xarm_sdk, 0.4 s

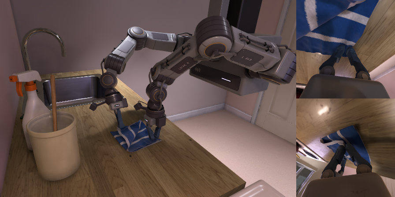R 454 -70 44, -8 46 -88, -16 -88 -45, 1. L 350 12 16, -1 0 -100, -99 -13 1, 5. Base. Camera 679 550 440, -44 -80 -39, -88 47 3
right.set_servo_cartesian([454.0, -70.1, 43.7, -153.1, 8.4, -6.1])
right.set_gripper_position(14)
left.set_servo_cartesian([350.4, 12.4, 16.0, 179.7, 0.1, -82.3])
left.set_gripper_position(54)
base.move(0.0, 0.0, 0.0)

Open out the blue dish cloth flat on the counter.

right.set_servo_cartesian([454.1, -70.0, 44.0, -153.1, 8.4, -6.1])
right.set_gripper_position(0)
left.set_servo_cartesian([351.4, 12.7, 20.5, 179.8, 0.1, -82.3])
left.set_gripper_position(62)
base.move(0.0, -0.1, 0.0)
